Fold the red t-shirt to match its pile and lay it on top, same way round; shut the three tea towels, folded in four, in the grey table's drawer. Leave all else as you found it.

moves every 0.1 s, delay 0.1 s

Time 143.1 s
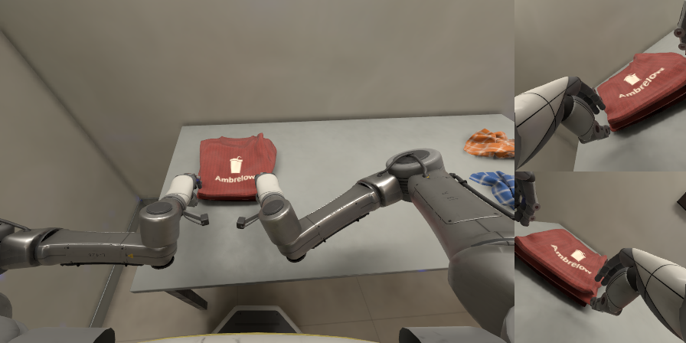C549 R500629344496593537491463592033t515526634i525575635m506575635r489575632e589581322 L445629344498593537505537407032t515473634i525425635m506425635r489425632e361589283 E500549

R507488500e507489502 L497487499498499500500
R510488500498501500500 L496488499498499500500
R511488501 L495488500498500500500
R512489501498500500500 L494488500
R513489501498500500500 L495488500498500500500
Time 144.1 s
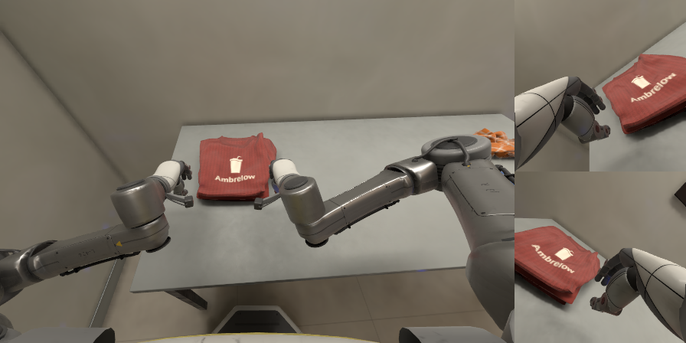C549 R512618346498595531493469595033t515526634i525575635m506575635r489575632e603570320 L438618345499595530505530405032t515473634i525425635m506425635r489424632e366607267 E500549

R511496502 L492497501500498501500e517525486
R506498501499500500500 Le509512495
R502498500
L500499499
L500499499500500500500
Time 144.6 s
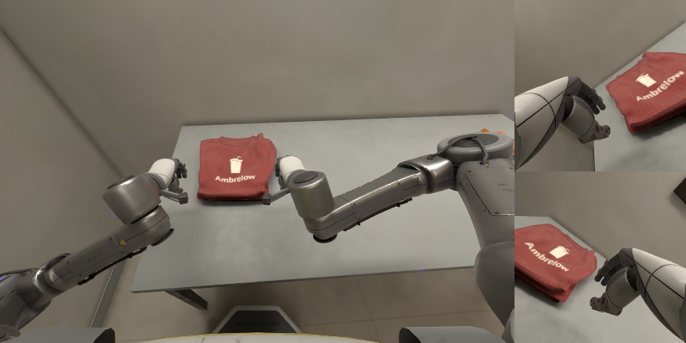C549 R515617347498596529493471595033t515526634i525575635m506575635r489575632e606568318 L435618346498596530507530405032t515473634i525425635m506425635r489424632e370613264 E500549

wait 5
R500500500
hold
hold
hold
R501498509 L502498509
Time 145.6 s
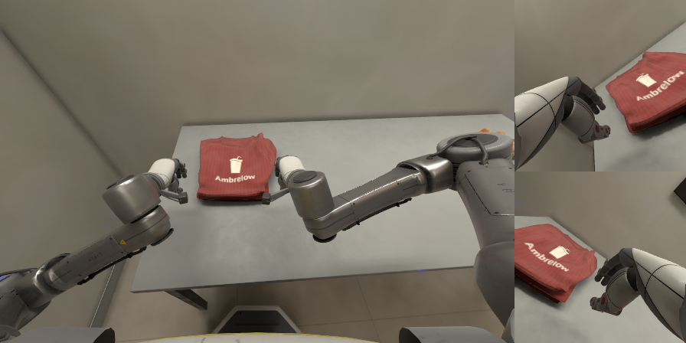C549 R515618347498596529493471595033t515526634i525575635m506575635r489575632e605568318 L435618346498596529507529405032t515473634i525425635m506425635r489424632e370613264 E500549

R500497522500501500500e500489503 L503498521499501500500
R500497536499502500500e499484505 L504499535498501500500
R499498545e497486505 L504499544498501500500
R499497549499501500500e496488505 L505499547497502500500
R498497548499501500500e492489507 L507498547497502500500
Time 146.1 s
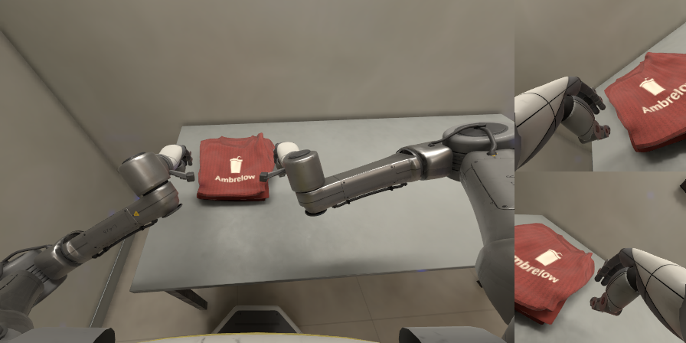C549 R515617367499596527495473596033t515526634i525575635m506575635r489575632e604561320 L437618364498597525504525403032t515473634i525425635m506425635r489425632e374610278 E500549

R497496547499502500500 L507498546498502499500
R498497546 L507498546499502499500
R498497546499501501500e486496508 L507498546498501500500
R497499545499501501500e484496509 L508499546498501500500
R497500545499501500500e481496510 L509500546499501499500
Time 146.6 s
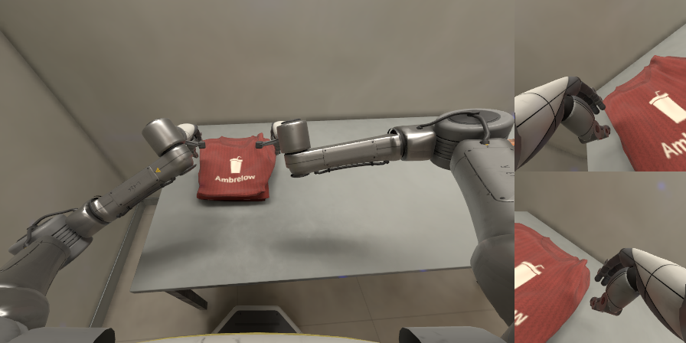C549 R513616392500597524498476597033t515526634i525575635m506575635r489575632e597557325 L441618389499598520502520402032t515473634i525425635m506425635r489425632e383604295 E500549

R496501544499501500500e478501510 L509502545499501499500
R495503543499501501500e476502510 L509504545499500500500
R493508542498500501500e471505511 L509508545498500500500
R492512541498500500500e468507510 L510512544
R491513541498500500500e463509510 L511515544499500500500
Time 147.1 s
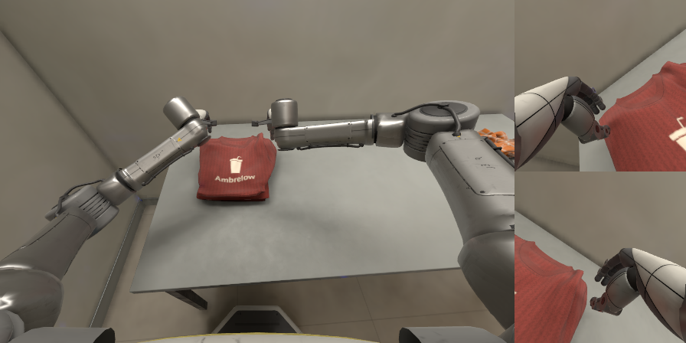C549 R511620413500598519499481598033t515526634i525575635m506575635r489575632e587557329 L445621411500599515501515401032t515473634i525425635m506425635r489425632e393599308 E500549

R490515540498500500500e460511508 L511518543499500500500
R490516537498500500500e455512508 L511518542499500500500
R492514530499500500500 L510516534
R494510521 L507511523500499500500
R497505509501500500500 L504505511
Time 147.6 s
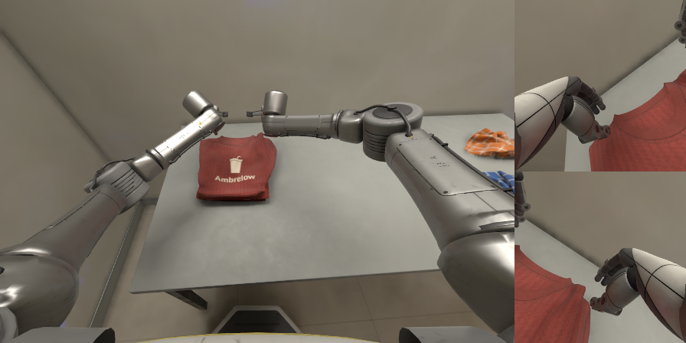C549 R506627432500599514499486599033t515526634i525575635m506575635r489575632e567561333 L451630432500599511501511401032t515473634i525425635m506425635r489424632e411592320 E500549

R499501501
hold
R500499498
hold
hold
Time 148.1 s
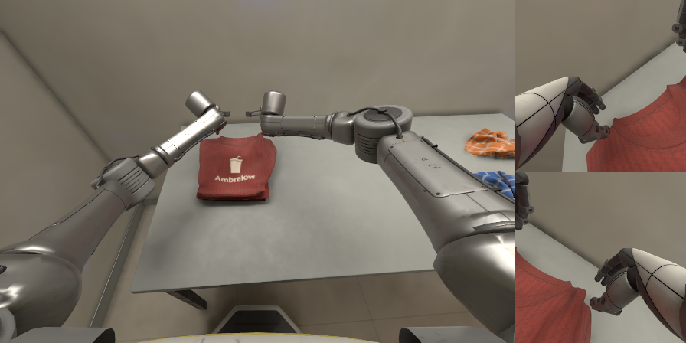C549 R505628434500599515499485599033t515526634i525575635m506575635r489575632e563562334 L452631434500599512502512401032t515473634i525425635m506425635r489424632e415591322 E500549

L500500499
hold
hold
hold
R499499498500497500500t500498500i500502500m500502500r500502500 L501500500
R497500498501494500500 L501501502
